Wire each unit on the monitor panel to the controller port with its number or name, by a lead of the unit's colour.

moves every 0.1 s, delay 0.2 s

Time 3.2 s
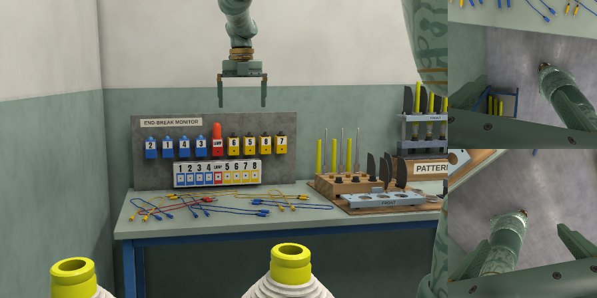C509 R715512542499600500599501485110e742473477 L515513548500600501600500502110e512441477

hold
B500502499
B502507497
B504514493
L498501501 B506521489
B507527486
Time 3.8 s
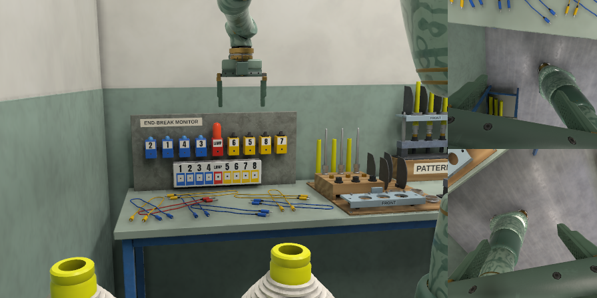C509 R714512542499600500599501484110e741473477 L514513549500600501600500502110e511441478

B509533483
B511540480
B512544478
B513548476
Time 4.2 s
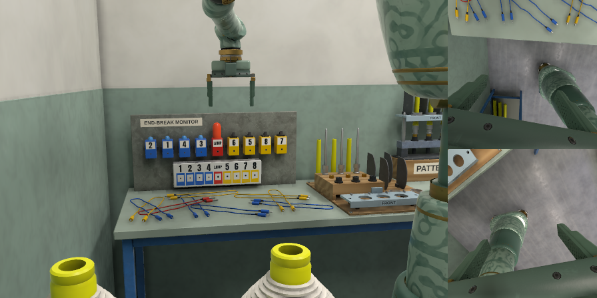C509 R706512545499600500598501480110e731473478 L506513561500600501600500497110e502441488

B514550475
B515552474
B516553473
B516554472
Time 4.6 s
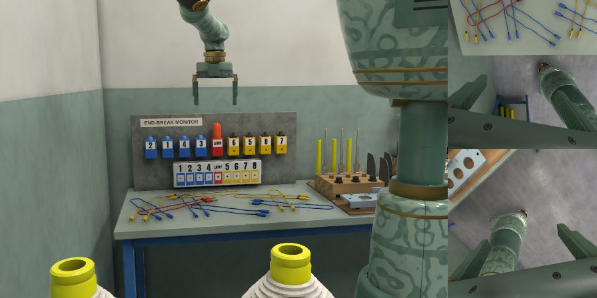C509 R692512549499600500596501473110e713473481 L494513580500600501599500490110e485441507

B515553473
B514552474
B514549475
B513545477
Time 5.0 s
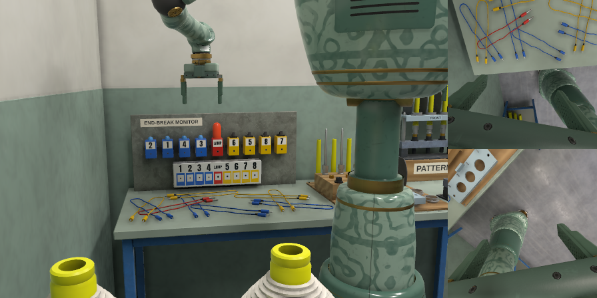C509 R677512556499600500594501465110e692473486 L482513602500600500598500482110e467441530

R502500499 B511541480
B510535482
B508530485
B506524488
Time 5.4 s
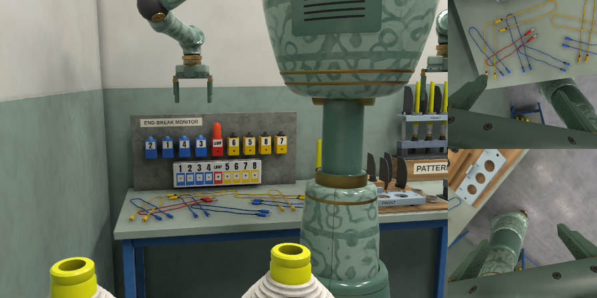C509 R665512562499600500591501459110e675473491 L474514621501600500597500475110e454441551

B504517491
B503510495
hold
hold
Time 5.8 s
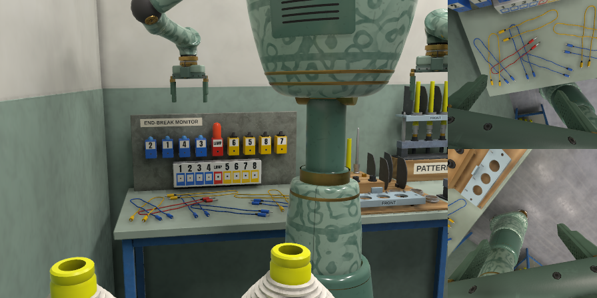C509 R659512565499600500590500456110e666473494 L470514631501600500596499472110e447441563

hold
hold
hold
hold
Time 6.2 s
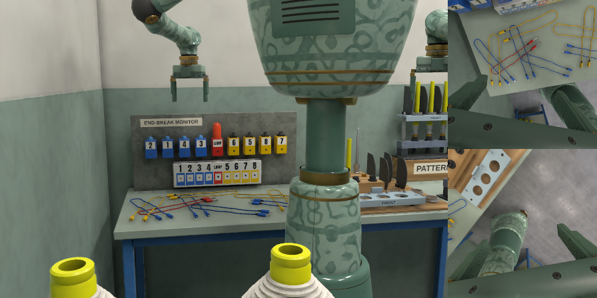C509 R660512564499600500590501456110e665473494 L471513630500600500596500472110e447441564

hold
hold
hold
R500501500e503499500 L500501500
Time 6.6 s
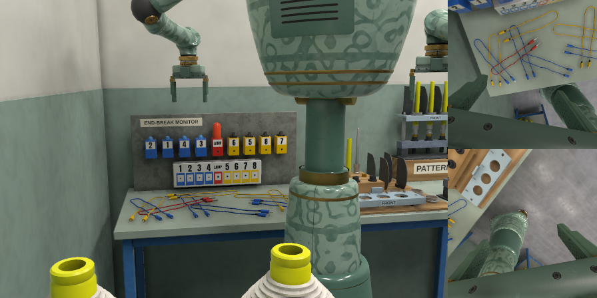C509 R659512565499600500590501456110e665473494 L471513631500600500596500472110e447441564

R500504500e510498499 L500505500e498499502
R500509500e515499499 L500509500e497499504
R500514500e515503499 L500513499e497504504
R500517500e514507500 L500517499e497509503
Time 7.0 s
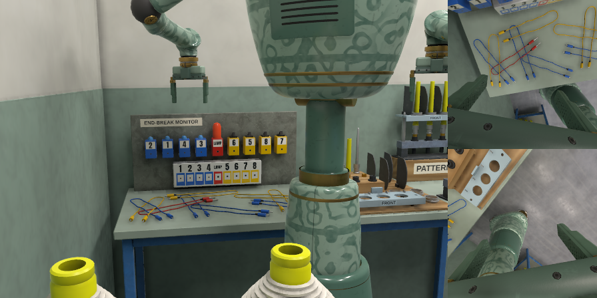C509 R660514565499600500590500456110e667473494 L471515631500600501596500472110e446441564

R500520499e512511500 L500521500e498513504
R500524499e510513499 L500524500e499515504
R500525500e508514500 L499525500e499516504
R500524500e507514500 L499523500e499517503
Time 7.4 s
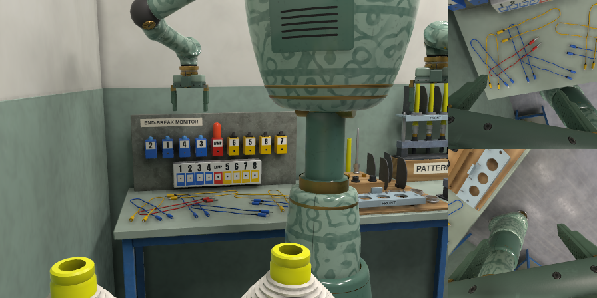C509 R660521565499600500590500456110e673475494 L471522630500600500596500472110e445445566

R500521500e507515501 L500521500e499517502
R500521499e506516501 L501520500e499517502
R500521500e506516501 L501520500e499517502
R500520500e505516501 L500521500e499517502
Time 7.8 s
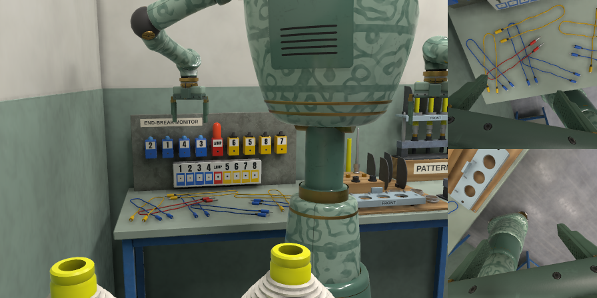C509 R660531565499600500590500456110e676482495 L470532631500600500596500472110e445452567

R500520500e505516501 L500521499e499518501
R500520500e505516501 L500520499e500518501
R500520500e505516501 L500520500e500517502
R500520499e505517501 L500519500e500517502
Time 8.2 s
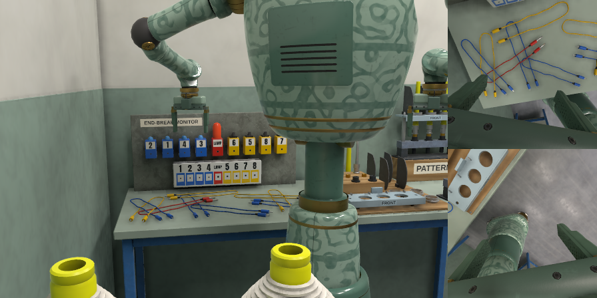C509 R659541565499600500590501456110e678489495 L471543630500600500596500472110e445460568

R500521500e505517501 L500520500e500518501
R500520500e504517501 L500520500e500518501
R500519500e504517501 L499520500e500518501
R500520500e504517501 L500520500e500518501
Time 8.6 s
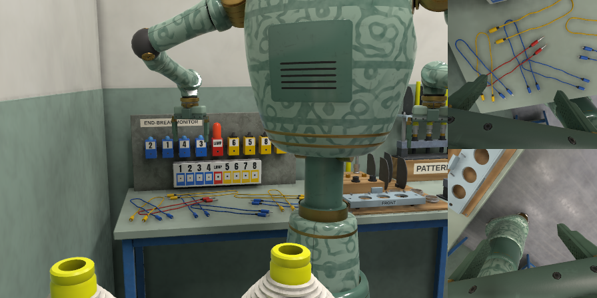C509 R659551565499600500590501456110e680496495 L471551631500600500596500472110e445467569

R500522499e504517501 L500521499e500519502
R500520499e505517501 L500520500e500518501
R500519500e505517502 L500519500e500519501
R500521500e505517502 L500521499e500520501
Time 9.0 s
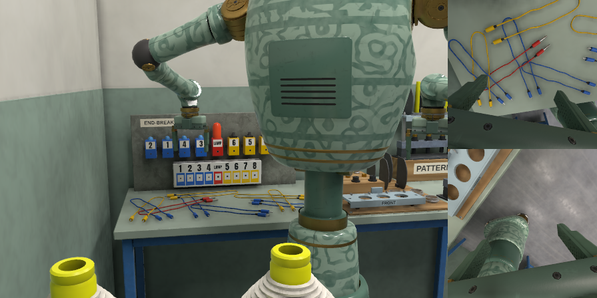C509 R659558565499600500590501456110e682503496 L471559631501600500596500472110e445475569

R500521500e505517502 L500521500e500520501
R500521500e505518502 L500522500e500520501
R500522500e505518502 L500522500e500521501
R500521500e505517502 L500520500e500521500
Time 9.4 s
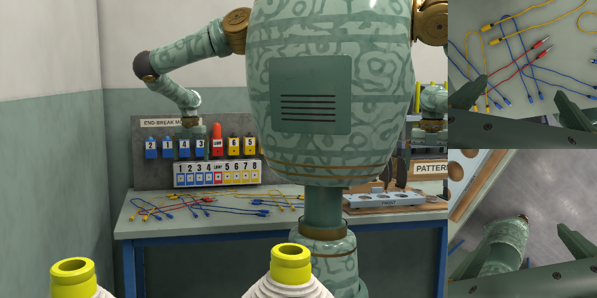C509 R659568565499600500590501456110e684511497 L471570631500600500596500472110e444483569

R500521499e505516502 L500520500e500520500
R500519499e506515502 L500519499e500520500
R500516500e507514503 L500516499e500520499
R500511500e507511503 L500512500e500517498
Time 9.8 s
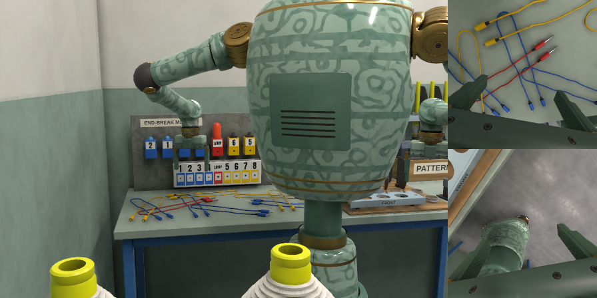C509 R659578565499600500590501456110e686518497 L471579631501600500596500472110e445492570

R500506500e505505502 L500507500e500510499
Re503500501
hold
hold
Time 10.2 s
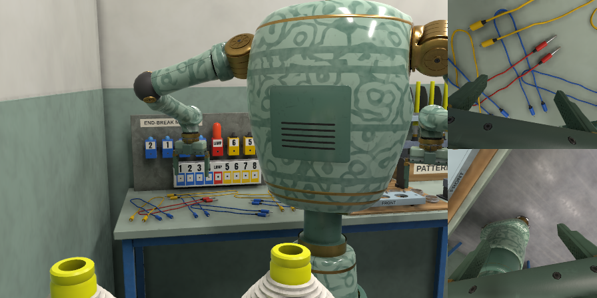C509 R660582565499600500590501456110e689523499 L471583631501600500596500472110e444499569

hold
R500501500
L498500502501498501500
L492500507504492503500e501508495
L483501514508483505500e503519489
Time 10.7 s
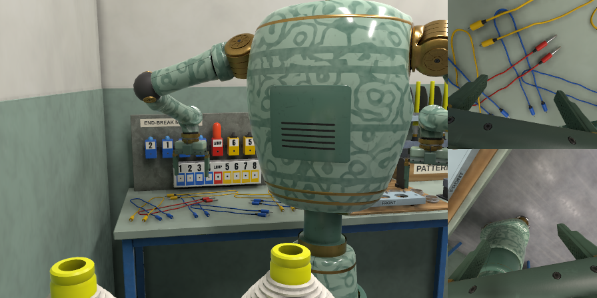C509 R660582565499600500590501456110e689522499 L470583631500600501596500472110e444499569

L476501520512474507500e507530486
L473502523515467508500e511536486
L472502523517461508500e517542487
L475503521518458508500e523545490
